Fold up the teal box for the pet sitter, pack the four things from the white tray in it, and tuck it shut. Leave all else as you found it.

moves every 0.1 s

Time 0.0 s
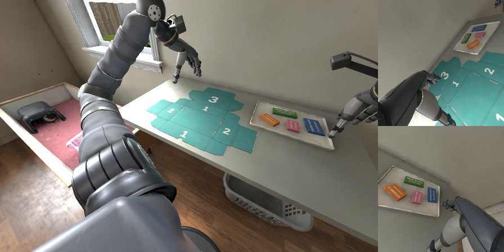C543 R609564315500600500580500561096t515488623i521606624m504606625r487607622l472604602e607530222 L499551372500600500420500439096t515512623i521394624m504394625r487393622l472396602e423556343 E552543

hold
R500499500 L500499500
R500495500e500495500 L500495500e500495500
R500490500e500490500 L500490500e500491500
R500486499e500486500 L500486499e500487500
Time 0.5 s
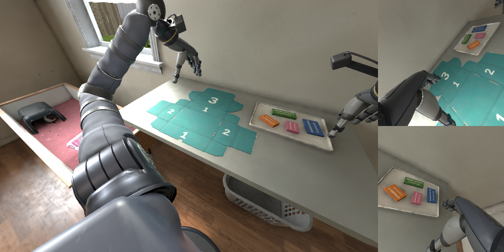C543 R609564315500600500580500561096t515488623i521606624m504606625r487607622l472604602e607530222 L499551372500600500420500439096t515512623i521394624m504394625r487393622l472396602e423556343 E552543

R500483499e500483500 L500482499e500483500
R500478500e500480500 L500478500e499478500
R500474500e499477501 L500475500e499474499
R500476500e499477500 L500476500e499476499
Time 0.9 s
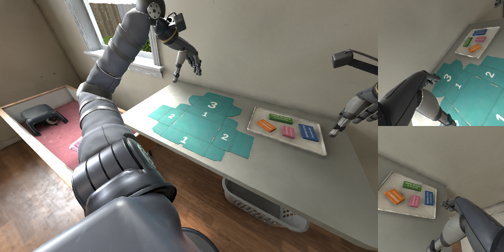C543 R609563315500600500580500561096t515488623i521606624m504606625r487607622l472604602e607530222 L499550372500600500420500439096t515512623i521394624m504394625r487393622l472396602e423555343 E552543

R500478499e500479500 L500478500e500478500
R500479500e500480500 L500479500e500480500
R500480500e500479500 L500480499e500480500
R500480500e500479500 L500479499e500479500
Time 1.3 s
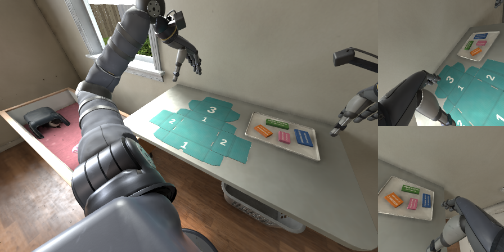C543 R609563315500600500579500561096t515488623i521606624m504606625r487607622l472604602e607529222 L499549372500600500420500439096t515512623i521394624m504394625r487393622l472396602e422554343 E552543

R500478499e500479500 L500479500e500479500
R500480499e500480500 L500480500e500480500
R500481500e500481500 L500481499e500481500
R500482500e500481500 L500482499e500482500
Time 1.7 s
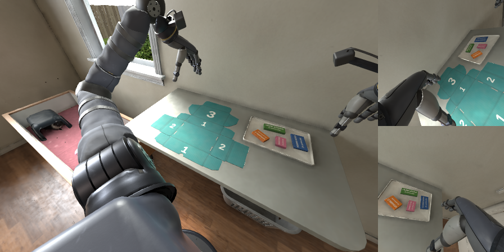C543 R609562315500600500580500561096t515488623i521606624m504606625r487607622l472604602e607529222 L499549372500600500420500439096t515512623i521394624m504394625r487393622l472396602e422554343 E552543

R500482500e500481500 L500481500e500482500
R500481500e500481500 L500481500e500482500
R500480500e500481500 L500480500e500480500
R500480500e500481500 L500481500e500481500
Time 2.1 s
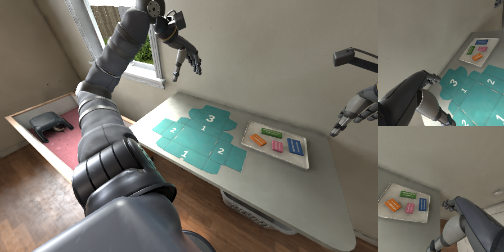C543 R609562315500600500580500561096t515488623i521606624m504606625r487607622l472604602e607528222 L499549372500600500420500439096t515512623i521394624m504394625r487393622l472396602e422553343 E552543

R500482499e500481500 L500481500e500482500
R500481499e500481500 L500481500e500481500
R500481500e500482500 L500481499e500482500
R500481500e500481500 L500481499e500482500
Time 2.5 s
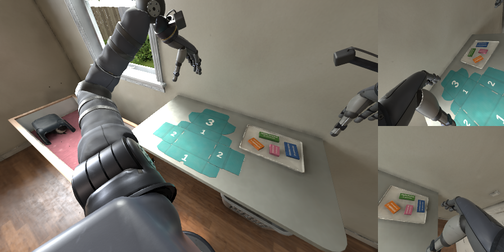C543 R609562315500600500579500561096t515488623i521606624m504606625r487607622l472604602e607529222 L499549372500600500420500439096t515512623i521394624m504394625r487393622l472396602e422554343 E552543

R500482500e500481500 L500481500e500482500
R500481500e500481500 L500481500e500481500
R500481500e500481500 L500481500e500481500
R500480499e500481500 L500481500e500481500
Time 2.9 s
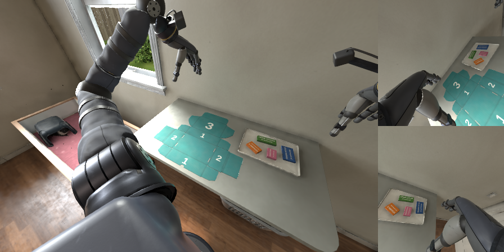C543 R609562315500600500580500561096t515488623i521606624m504606625r487607622l472604602e607528222 L499549372500600500420500439096t515512623i521394624m504394625r487393622l472396602e422553343 E552543

R500481499e500482500 L500482500e500482500
R500483500e500483500 L500482499e500482500
R500485500e501483500 L500484499e500485500
R500489500e502485500 L500488500e501490501
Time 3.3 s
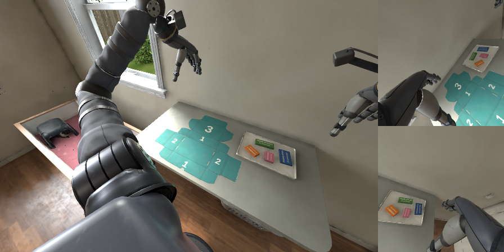C543 R609563315500600500579500561096t515488623i521606624m504606625r487607622l472604602e607529222 L499550372500600500420500439096t515512623i521394624m504394625r487393622l472396602e423555343 E552543

R500493500e501491500 L500494500e501495501
hold
hold
hold
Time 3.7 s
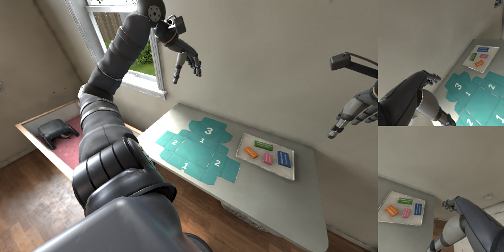C543 R609564315500600500580500561096t515488623i521606624m504606625r487607622l472604602e607530222 L499551372500600500420500439096t515512623i521394624m504394625r487393622l472396602e423557343 E552543

hold
hold
B500500503
B500500509
B500500518
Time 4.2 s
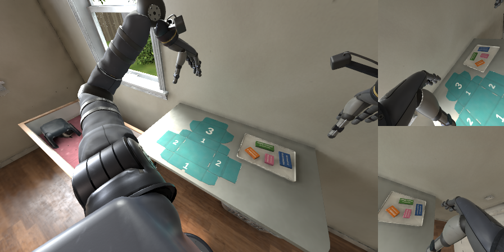C543 R609564315500600500580500561096t515488623i521606624m504606625r487607622l472604602e607530221 L499551372500600500420500439096t515512623i521394624m504394625r487393622l472396602e423556344 E552543

B500500526
B500500534
L498499500 B500500542
R499500501 L498499500 B500500549
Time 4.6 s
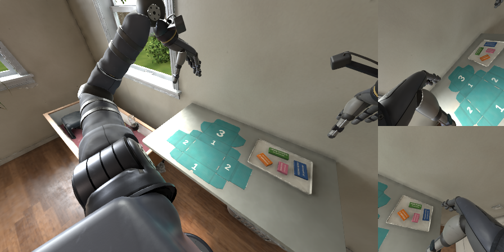C543 R609564315500600500579500561096t515488623i521606624m504606625r487607622l472604602e607530222 L499551372500600500420500439096t515512623i521394624m504394625r487393622l472396602e423556343 E552543

B500500555
L499500500 B500500561
R499499500 B500500566
R498499500 B500500571
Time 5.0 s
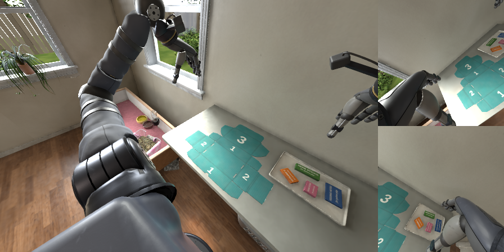C543 R609564315500600500580500561096t515488623i521606624m504606625r487607622l472604602e607530219 L499551372500600500420500439096t515512623i521394624m504394625r487393622l472396602e426557345 E552543

B500500574
B500500577
B500500579
B500500581
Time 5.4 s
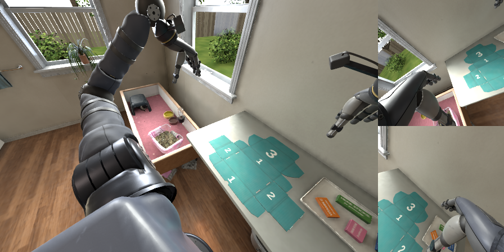C543 R609564315500600500579500561096t515488623i521606624m504606625r487607622l472604602e607530218 L499551372500600500420500439096t515512623i521394624m504394625r487393622l472396602e427557345 E552543

B500500582
B500500582
B500500580
L499499499 B500500578
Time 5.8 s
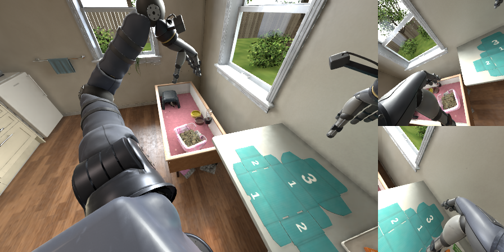C543 R609564315500600500579500561096t515488623i521606624m504606625r487607622l472604602e607530222 L499551372500600500420500439096t515512623i521394624m504394625r487393622l472396602e423557343 E552543

B500500575
B500500571
B500500566
L501500499 B500500561
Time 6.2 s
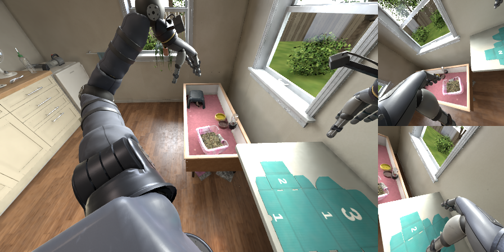C543 R609564315500600500580500561096t515488623i521606624m504606625r487607622l472604602e607530222 L499551372500600500420500439096t515512623i521394624m504394625r487393622l472396602e423557343 E552543

B500500555
R501500499 B500500548
B500500541
B500500534
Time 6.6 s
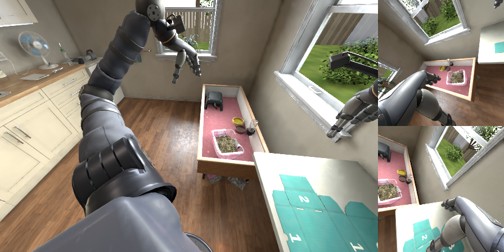C543 R609564315500600500580500561096t515488623i521606624m504606625r487607622l472604602e607530222 L499551372500600500420500439096t515512623i521394624m504394625r487393622l472396602e423557343 E552543

R501500498 B500500527
L502499500 B500500518
B500500510
R502500499 L502500499 B503500503
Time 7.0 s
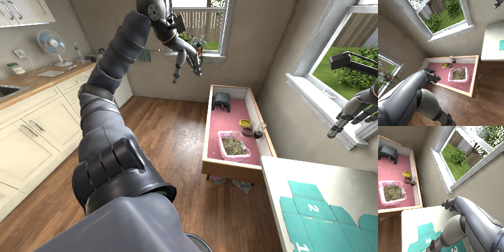C543 R609564315500600500579500561096t515488623i521606624m504606625r487607622l472604602e607530222 L499551372500600500420500439096t515512623i521394624m504394625r487393622l472396602e423556343 E552543

B515500500
B530500499
B543500499
B550500499
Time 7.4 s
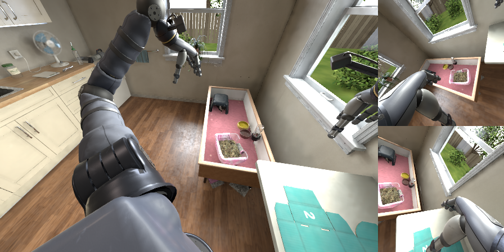C543 R609564315500600500580500561096t515488623i521606624m504606625r487607622l472604602e606530221 L500551372501600500420501439096t515512623i521394624m504394625r487393622l472396602e421556342 E552543

B550500499
B542500499
B528500500
B511500500
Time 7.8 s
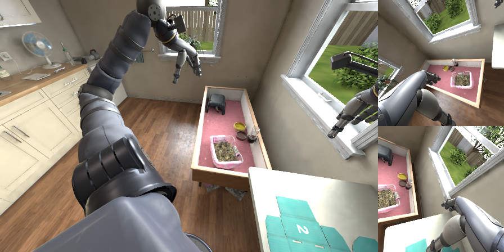C544 R609565315499600499579501561096t515488623i521606624m504606625r487607622l472604602e605530220 L499552372500600499420499439096t515512623i521394624m504394625r487393622l472396602e421556342 E552543

B501500495
B498500485
B499500474
R505502500 L505501501 B500500464
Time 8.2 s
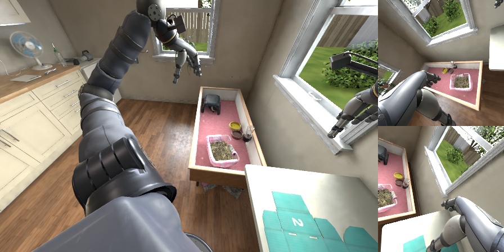C543 R609563315501600500579499561096t515488623i521606624m504606625r487607622l472604602e609530222 L500551372501600500420501439096t515512623i521394624m504394625r487393622l472396602e424556344 E552543

L507501502 B501500454
B501500446
B500500439
R498498496 B500500434
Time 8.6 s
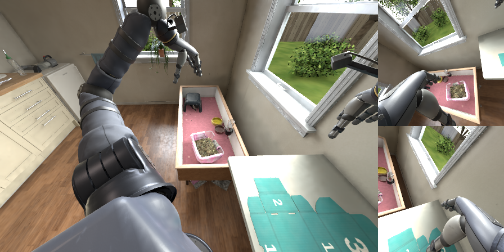C543 R609564315500600500579500561096t515488623i521606624m504606625r487607622l472604602e607530224 L500551372500600500420500439096t515512623i521394624m504394625r487393622l472396602e419556341 E552543

L500499498 B500500428
B500500425
R503501501 B500500422
B500500421
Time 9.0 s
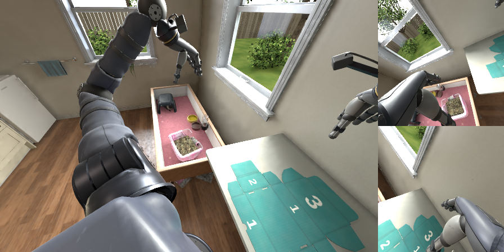C543 R610564314500600500580500561096t515488623i521606624m504606625r487607622l472604602e607530224 L500551372500600500420500439096t515512623i521394624m504394625r487393622l472396602e419555341 E552543

B500500422
B500500424
B500500428
B500500433
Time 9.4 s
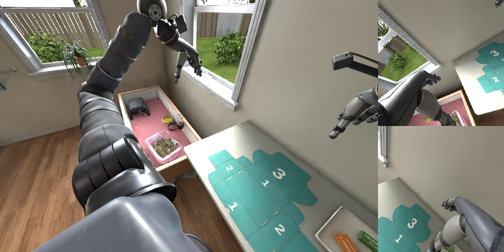C543 R610564315500600500580500561096t515488623i521606624m504606625r487607622l472604602e607530221 L500551372500600500420500439096t515512623i521394624m504394625r487393622l472396602e423555343 E552543

R499500500 B500500439
L499500500 B500500446
R499499500 B500500455
B500500464
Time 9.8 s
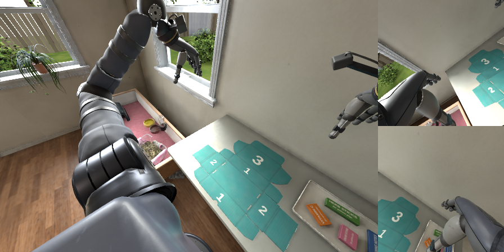C543 R609564315500600500580500561096t515488623i521606624m504606625r487607622l472604602e607530223 L500551372500600500420500439096t515512623i521394624m504394625r487393622l472396602e421555342 E552543

L498500500 B500500474
R498500501 B500500484
R498500502 L498500501
hold
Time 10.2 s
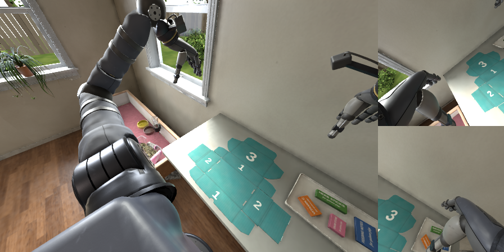C543 R609564315500600500580500561096t515488623i521606624m504606625r487607622l472604602e607530222 L500551372500600500420500439096t515512623i521394624m504394625r487393622l472396602e423556343 E552543

hold
hold
hold
hold
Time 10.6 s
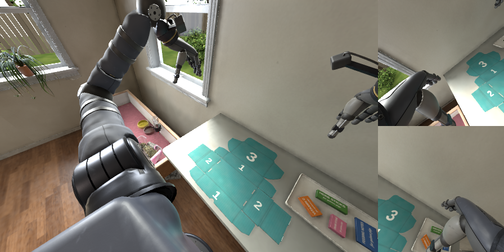C543 R609564315500600500580500561096t515488623i521606624m504606625r487607622l472604602e607530222 L500551372500600500420500439096t515512623i521394624m504394625r487393622l472396602e423556343 E552543

E490503
E466510
E433519
E401528
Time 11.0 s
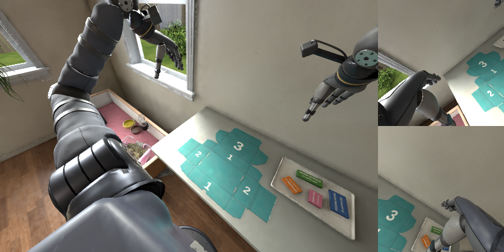C546 R592563333500600500568500574096t515488623i521606624m504606625r487607622l472604602e607529241 L474550370500600500432500427096t515512623i521394624m504394625r487393622l472396602e404555328 E542546

E380534
E374536
E385533
E411525
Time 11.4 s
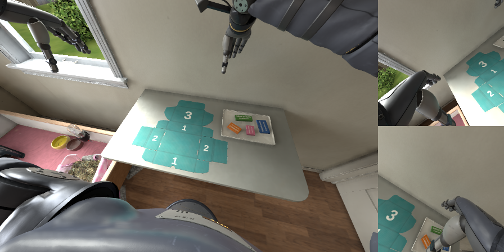C554 R535560365500600500527500596096t515488623i521606624m504606625r487607622l472604602e589526289 L413547345500600500473500404096t515512623i521394624m504394625r487393622l472396602e369552276 E515553

E447515
hold
hold
hold
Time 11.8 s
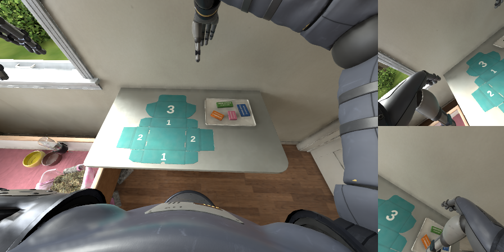C557 R509559370500600500509500600096t515488623i521606624m504606625r487607622l472604602e577525305 L393546328500600500491500400096t515512623i521394624m504394625r487393622l472396602e362551252 E505556

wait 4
Li499500500m500508500r500503501
Li497500500m500530494r500525500l501510505
Li495500500m501553474r501555484l504540505
Li495500500m502551453r502559458l507562483
